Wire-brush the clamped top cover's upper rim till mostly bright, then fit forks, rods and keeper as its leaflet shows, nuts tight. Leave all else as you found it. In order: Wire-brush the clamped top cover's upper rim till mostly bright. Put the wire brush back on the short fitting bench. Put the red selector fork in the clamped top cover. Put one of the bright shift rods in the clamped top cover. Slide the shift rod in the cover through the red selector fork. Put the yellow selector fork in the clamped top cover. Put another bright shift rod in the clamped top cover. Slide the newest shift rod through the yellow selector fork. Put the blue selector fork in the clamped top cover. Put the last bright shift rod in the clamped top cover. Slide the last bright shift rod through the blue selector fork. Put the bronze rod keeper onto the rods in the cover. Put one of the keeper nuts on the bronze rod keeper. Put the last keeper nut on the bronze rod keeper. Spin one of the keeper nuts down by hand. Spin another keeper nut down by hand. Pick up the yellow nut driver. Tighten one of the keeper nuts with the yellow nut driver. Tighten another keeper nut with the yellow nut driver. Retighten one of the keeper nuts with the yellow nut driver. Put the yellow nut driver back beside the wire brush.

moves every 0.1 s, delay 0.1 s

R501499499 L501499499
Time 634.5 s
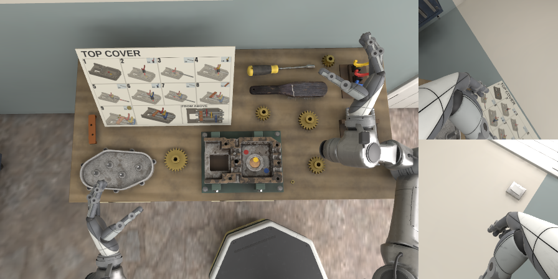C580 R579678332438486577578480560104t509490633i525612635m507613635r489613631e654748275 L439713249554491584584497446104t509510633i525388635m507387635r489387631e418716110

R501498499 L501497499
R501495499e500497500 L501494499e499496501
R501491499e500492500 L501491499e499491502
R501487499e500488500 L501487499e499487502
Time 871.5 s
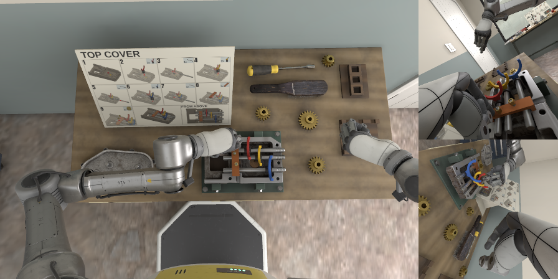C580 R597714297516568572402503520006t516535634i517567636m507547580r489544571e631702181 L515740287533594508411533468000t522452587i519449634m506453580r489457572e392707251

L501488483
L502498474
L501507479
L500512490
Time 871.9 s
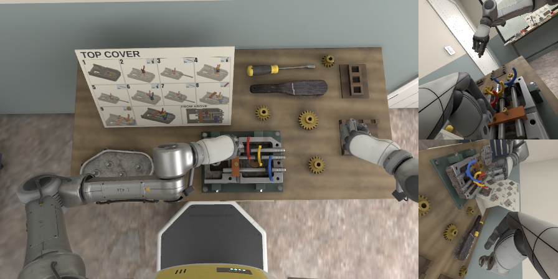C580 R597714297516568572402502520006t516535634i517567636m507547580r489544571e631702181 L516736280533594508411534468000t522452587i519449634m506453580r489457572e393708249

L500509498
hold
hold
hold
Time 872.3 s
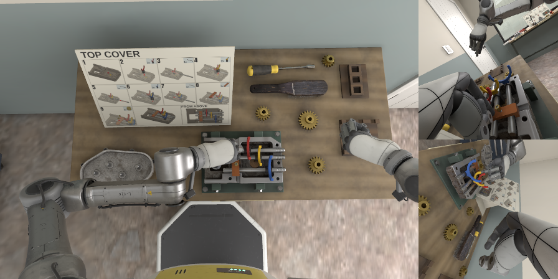C580 R597714297516568572402503520006t516535634i517567636m507547580r489544571e631702181 L516740280533594508411533468000t522452587i519449634m506453580r489457572e393710246

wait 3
L499499499
hold
hold
L499499499
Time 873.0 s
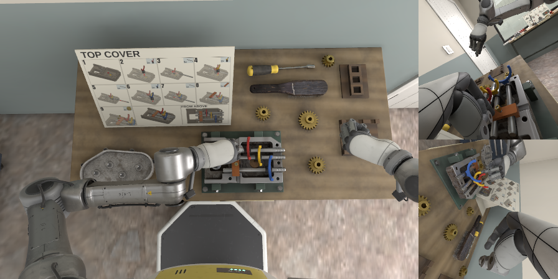C580 R597714297516568572402503520006t516535634i517567636m507547580r489544571e631702181 L516739279533594508411533468000t522452587i519449634m506453580r489457572e393710246

hold
L502499499
L507499499
L508500496
L505500492
L501499489
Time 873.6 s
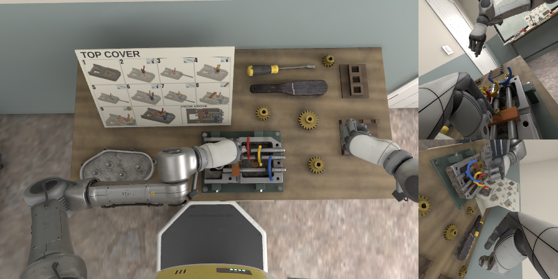C580 R597714297516568572402503520006t516535634i517567636m507547580r489544571e631702181 L519739279533594508411533468000t522452587i519449634m506453580r489457572e395712247

L499498488
L498499486
L498500485i500502499
L496500488
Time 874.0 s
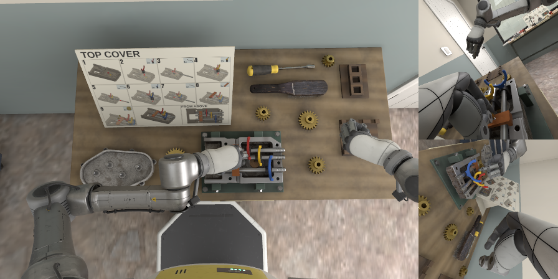C580 R597714297516568572402503520006t516535634i517567636m507547580r489544571e631702181 L519739275533594508411534468000t522452587i518444636m506453580r489457572e396714244

L492500494i501503499
L491499500i500503499
L494499506
L498499509i500501500
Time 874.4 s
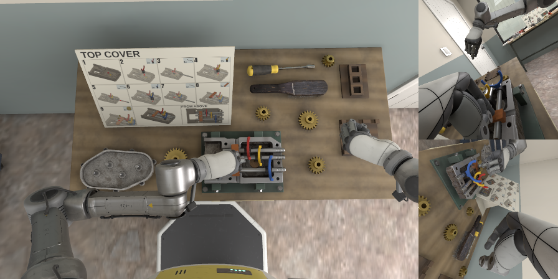C580 R597714297516568572402503520006t516535634i517567636m507547580r489544571e631702181 L517739272533594508411534468000t522452587i519449634m506453580r489457572e394714241

L500500511
L500500513i499494502
L499499514
L503498512i499492503
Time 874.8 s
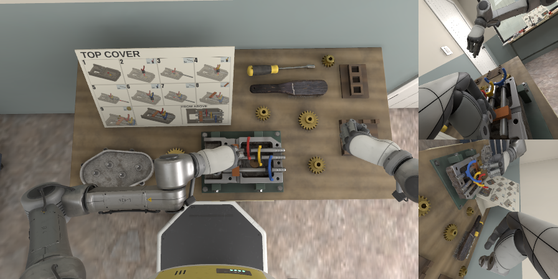C580 R596714297516568572402503520006t516535634i517567636m507547580r489544571e631702181 L516740275533594508411533468000t522453587i520457631m506453580r489457572e393712244

L509499506i499493503
L508500499
L504499492
L500499488
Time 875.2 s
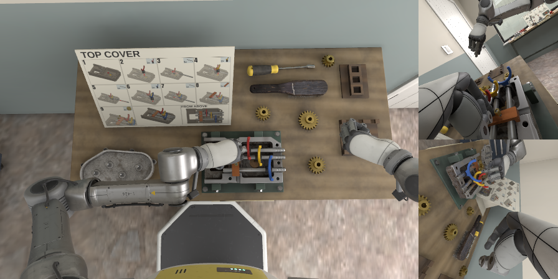C580 R597714297516568572402502520006t516535634i517567636m507547580r489544571e631702181 L519740279533594508411533468000t522452587i519449634m506453580r489457572e395712247

L498499487
L498500487
L499500486i500503499
L497499488
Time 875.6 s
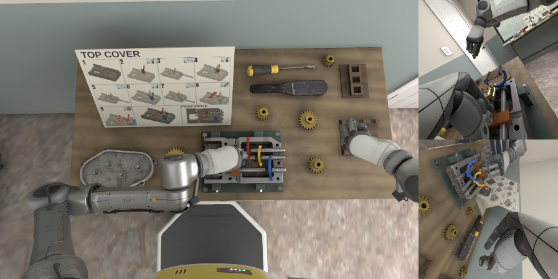C580 R597714297516568572402503520006t516535634i517567636m507547580r489544571e631702181 L519740275533594508411534468000t522452587i518444636m506453580r489457572e396714243

L492499493i500503499e492496499
L491500500e491493503
L494500506e494493506
L497499510e498494508
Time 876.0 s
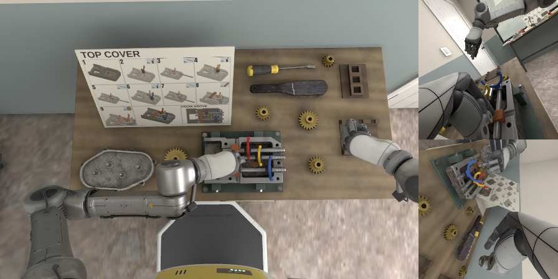C580 R597714297516568572402502520006t516535634i517567636m507547580r489544571e631702181 L517739272533594508411533468000t522452587i518448635m506453580r489457572e393713242

L499499513i500501500
L498499516
L498499518
L502499513
